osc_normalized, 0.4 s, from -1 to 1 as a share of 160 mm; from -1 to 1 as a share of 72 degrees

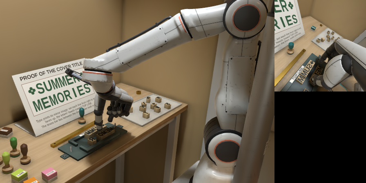R 482 85 68, 19 2 -98, 22 -98 2, 28, tips 21 32 177, 21 101 178, 9 62 102, -14 57 92, -31 56 82. Base. Camera -209 731 571, 60 -71 -37, -75 -66 5

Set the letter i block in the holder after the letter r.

[0.141, -0.606, 0.005, -0.015, 0.037, 0.186, 0.58, 0.000, 0.000, 0.000, 0.000, 0.000, 0.000, 0.000, 0.000, 0.009, 0.000, 0.000, 0.000, 0.006, -0.006, 0.006, 0.000, 0.000, 0.000]
